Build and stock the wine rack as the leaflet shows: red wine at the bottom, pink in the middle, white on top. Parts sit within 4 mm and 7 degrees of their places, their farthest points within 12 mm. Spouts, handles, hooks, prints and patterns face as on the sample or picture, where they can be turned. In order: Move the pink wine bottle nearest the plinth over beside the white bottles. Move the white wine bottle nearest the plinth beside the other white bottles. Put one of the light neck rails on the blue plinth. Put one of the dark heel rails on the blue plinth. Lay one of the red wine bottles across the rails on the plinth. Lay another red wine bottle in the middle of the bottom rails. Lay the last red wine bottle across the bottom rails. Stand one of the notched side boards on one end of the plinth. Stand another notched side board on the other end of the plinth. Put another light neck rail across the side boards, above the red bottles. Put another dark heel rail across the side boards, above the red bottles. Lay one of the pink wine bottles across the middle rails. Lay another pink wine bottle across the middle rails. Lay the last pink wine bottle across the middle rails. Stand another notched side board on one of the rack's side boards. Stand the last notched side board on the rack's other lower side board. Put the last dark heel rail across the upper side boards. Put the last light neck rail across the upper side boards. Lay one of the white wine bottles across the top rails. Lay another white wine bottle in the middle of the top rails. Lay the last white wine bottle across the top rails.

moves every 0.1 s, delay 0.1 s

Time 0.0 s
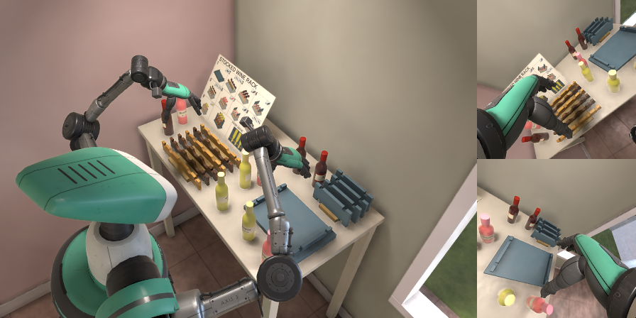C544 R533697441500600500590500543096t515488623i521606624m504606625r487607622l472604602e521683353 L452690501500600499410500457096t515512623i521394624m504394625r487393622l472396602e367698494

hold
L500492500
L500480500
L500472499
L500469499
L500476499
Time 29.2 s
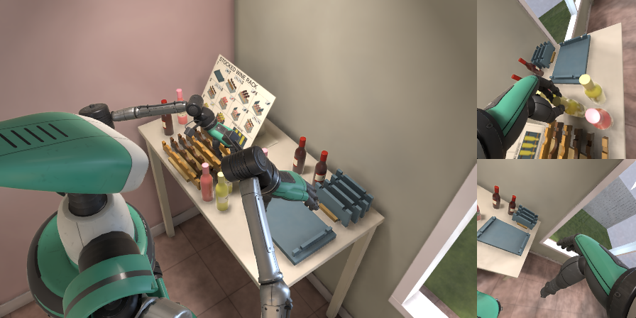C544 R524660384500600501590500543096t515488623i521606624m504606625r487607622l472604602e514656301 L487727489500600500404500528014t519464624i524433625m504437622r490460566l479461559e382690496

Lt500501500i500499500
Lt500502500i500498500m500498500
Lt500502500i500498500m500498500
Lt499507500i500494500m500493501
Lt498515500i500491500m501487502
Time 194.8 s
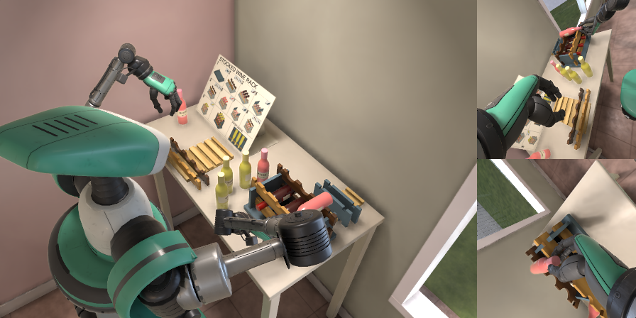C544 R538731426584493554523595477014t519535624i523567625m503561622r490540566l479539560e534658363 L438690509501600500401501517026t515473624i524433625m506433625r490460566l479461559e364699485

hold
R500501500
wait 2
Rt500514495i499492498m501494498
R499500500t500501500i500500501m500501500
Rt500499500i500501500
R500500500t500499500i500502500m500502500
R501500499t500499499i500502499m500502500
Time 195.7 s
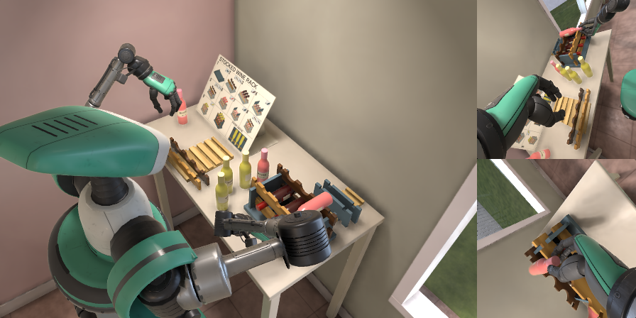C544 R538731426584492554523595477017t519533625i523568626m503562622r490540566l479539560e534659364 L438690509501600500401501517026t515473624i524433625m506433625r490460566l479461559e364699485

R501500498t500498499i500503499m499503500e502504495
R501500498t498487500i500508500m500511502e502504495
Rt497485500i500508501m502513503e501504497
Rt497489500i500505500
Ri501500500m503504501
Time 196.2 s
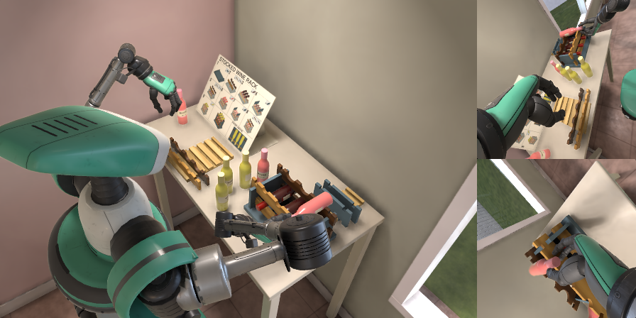C544 R539731426584492554523595477042t517519624i523577626m504575625r490540566l479539560e534660362 L438690509501600500401501517026t515473624i524433625m506433625r490460566l479461559e363699485

R499500500i500498500m502499500 L499500501500499500500t500504500i500497500m500497500
R496500498t499500500m502499500 L494503506500496500500t500508500i500492500m500492500e494500497
R492498495500500501500i500499500 L487507512500491501500e489502492
R487494491499502502500 L478513524500484501500e489509487
R484486490499505504500 L472516536500477500500e492514485
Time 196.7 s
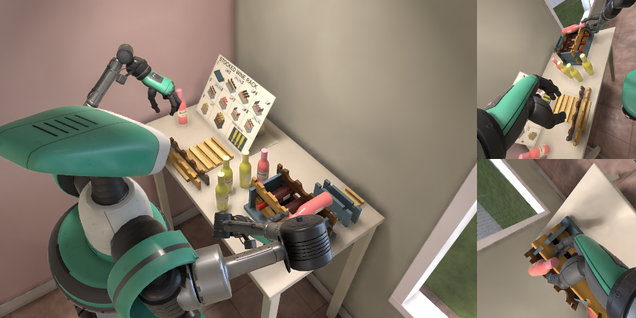C544 R537731425584493554522595477041t515518624i524575625m506575625r490540566l479539560e534660362 L434692513500600500400500508040t515480624i524426625m506426625r490460566l479461559e360700482

R486472492498513510500 L472521546500473500500
R491458496497520515500 L478521551500472500500
R496450499497525520500 L486520554501474501500
R499450500498527522500e498481493 L493519555501475501500
R501454499500528523500e495473495 L499518556501476501500
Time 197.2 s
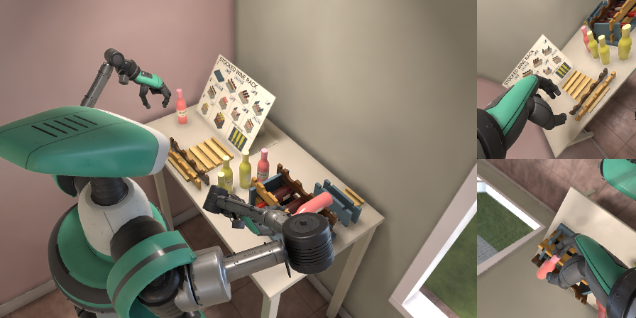C544 R532712420595521522486595471041t515518624i524575625m507575625r490540566l479539560e535654358 L423703540500600499408500460042t515481624i524425625m506425625r490460566l479461559e359703479

R501458499502529523500e493469495 L503517557501477500500e508488514
R501464499504529523500e494474493 L508516557502479500500
R501468499506529522500 L512514556502480500500
R502473497507527520500 L514513552502482500500
R503478496508526518500 L516512548501484500500
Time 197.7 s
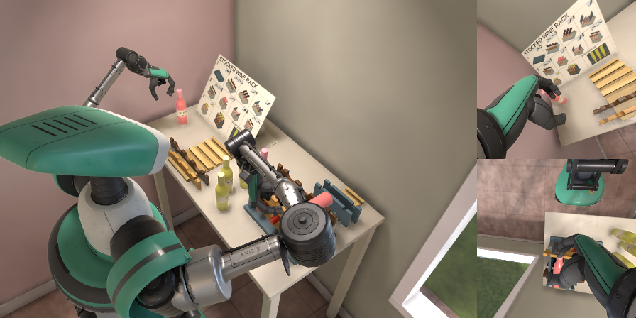C544 R531696418580556481442581496041t515518624i524575625m507575625r490540566l479539560e533644354 L427711568500600499429499430042t515481624i524425625m506425625r490460566l479461559e363692489

R503483496508523516500 L515509543501486500500
R503487496508521514500 L512507538502488500500e523483517
R502489496508519512500 L510506535502489500500e533505513
R502490496509520512500 L512506531501491499500e541514512
R503490495512524514500 L512505526501492500500e539511509
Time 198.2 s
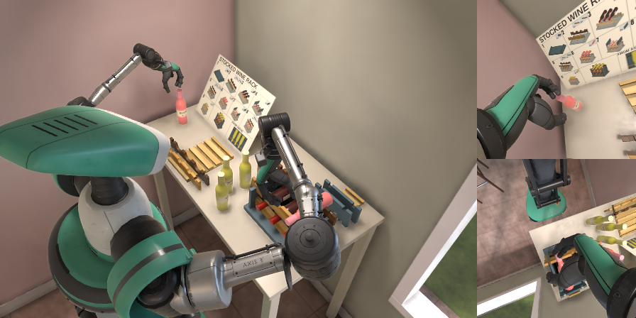C544 R531690415553578466429563532041t515518624i524575625m507575625r490540566l479539560e535646346 L432716587500600499445499417042t515481624i524425625m506425625r490460566l479461559e377687497

R504490494515528515500 L510504518501494500500
R503491493518530514500
R502493491519530513500
R501495491520530511500 L500498499
R502496492520530510500
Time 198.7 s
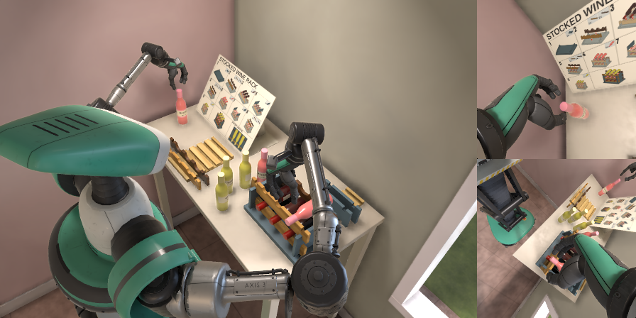C544 R531687412516596475447529580041t515518624i524575625m507575625r490540566l479539560e535652326 L435717592500600500449500414042t515481624i524425625m506425625r490460566l479461559e385688499

R502498493520529508500
R501499494518525506500
R500500496513518504500
R500499498508511503500
hold
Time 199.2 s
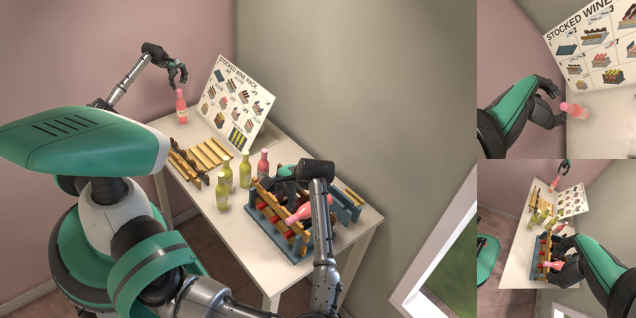C544 R531686411501600498479502598041t515519624i524575625m507575625r490540566l479539560e530658308 L435717592500600500449500414042t515481624i524425625m506425625r490460566l479461559e385688499

R500500500
R500501500500500500500 L500500501
hold
hold
hold
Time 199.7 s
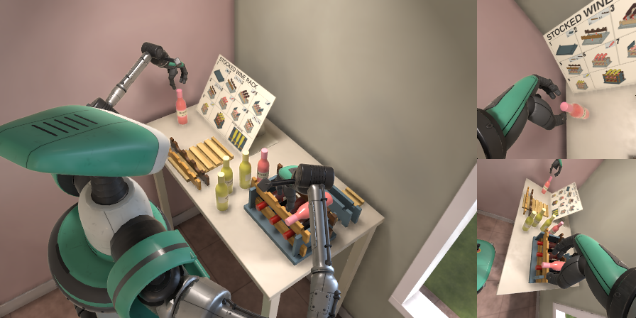C544 R531686411500600500482500598041t515518624i524575625m507575625r490540566l479539560e529659307 L435717592500600500449500414042t515481624i524425625m506425625r490460566l479461559e385688499

L499504499t500498500i500502500m500502500
L498510499t500496500
L498518499t501485497i499507499m500507498r500500498l500500498
L498521499t500499500i500501500m500501500r501500500l501500500
L499519499t501489498i499507499m500506499r500500499l500500499
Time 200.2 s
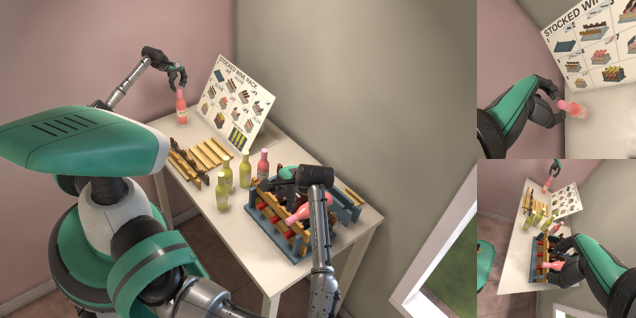C544 R531686411500600500482500598041t515518624i524575625m507575625r490540566l479539560e529659307 L434723591500600500449500414028t516472623i523430625m506430624r490460565l479461558e383690498

L500512500t499506501i501499500m500499501r500500501l500500501
L500506500t499504501l500500501
Li501497501r500500501
hold
hold
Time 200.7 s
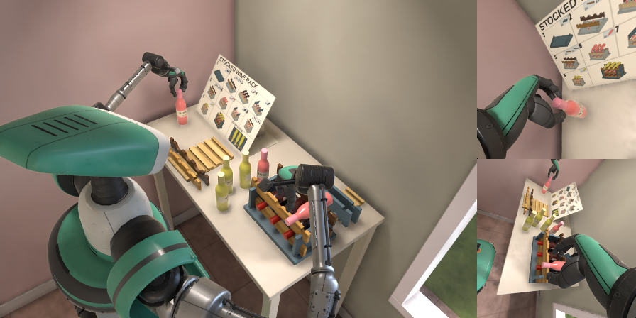C544 R531686411500600500482500598041t515518624i524575625m507575625r490540566l479539560e529659307 L434726591500600500449500414034t515477624i524428626m506429625r490460566l479461560e383691497

Lt502486501i498507501m497507502
Lt503476496i498514497m498514495
Lt504475494i498514496m499514494
Lt504471489i498514495m501514493
Lt504469486i498514495m501513493
Lt502469485
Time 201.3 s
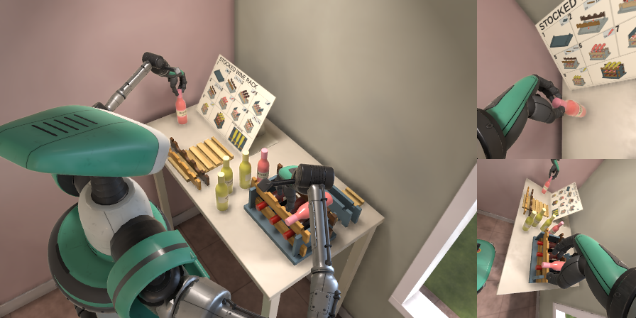C544 R531686411500600500482500598041t515518624i524575625m507575625r490540566l479539560e530659307 L434727591500600500449500414015t518465624i522435625m504436624r490460566l479461560e383691497

Lm501514493
Lt500470486
Lt500471487
hold
hold
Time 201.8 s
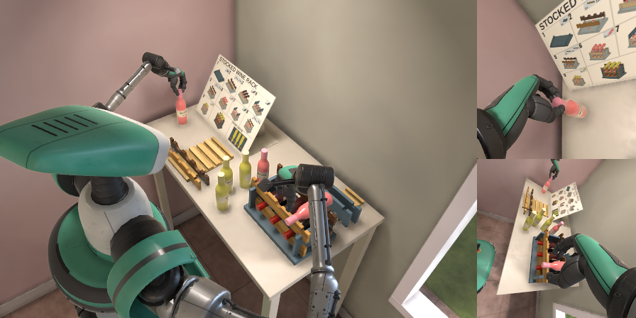C544 R531686411500600500482500598041t515518624i524575625m507575625r490540566l479539560e529659307 L434727591500600500449500414014t519464624i522434625m504436624r490460566l479461560e383691497

hold
hold
L500498499
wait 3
L500495499
L501489499
L505480495
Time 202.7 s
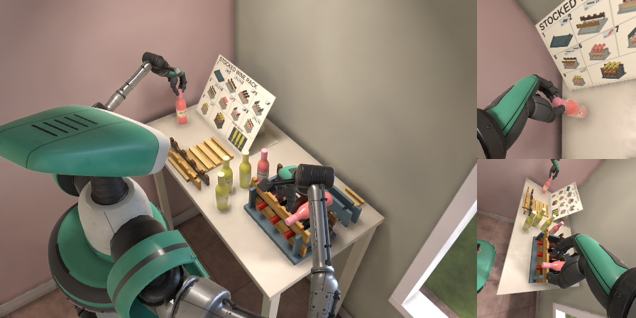C544 R531686411500600500482500598041t515518624i524575625m507575625r490540566l479539560e529659307 L434725591500600500449500414014t519464624i522434625m504436624r490460566l479461560e383691497

L510474488
R500499499 L520474476500499500500
L529478466
L536484459499499500500
L539489457
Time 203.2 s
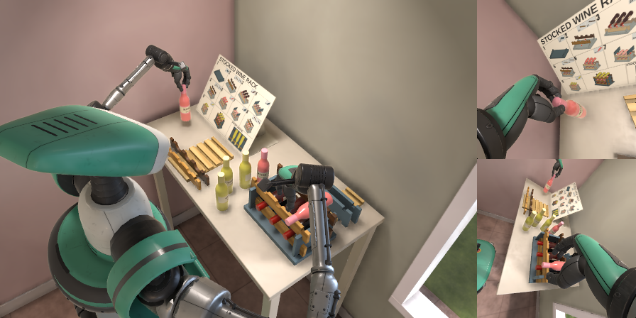C544 R531686411500600500482500598041t515518624i524575625m507575625r490540566l479539560e529659307 L443715581500600501450500414014t519464624i522434625m504436624r490460566l479461560e380690497

L541493454499499500500
L541495454
L541496454500499500500
L541498455
L540500455
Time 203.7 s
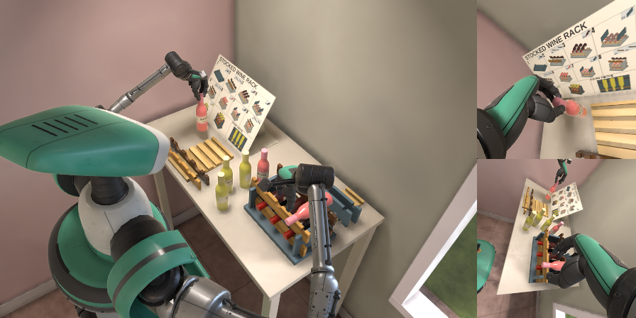C544 R531686411500600500482500598041t515518624i524575625m507575625r490540566l479539560e529659307 L465712557500600500451500413014t519464624i522434625m504436624r490460566l479461560e385695496

L539501456
L539503456499499500500
L539505456
L540507456
L539510457500500499500
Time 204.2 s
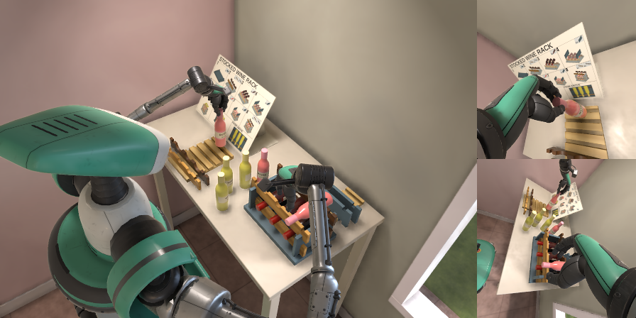C544 R531686411500600500482500598041t515518624i524575625m507575625r490540566l479539560e529659307 L485714535500600499452499412014t519464624i522434625m504436624r490460566l479461560e399702495

L537512459500499499500
L534514462
L526512471
L516509481
L507504491
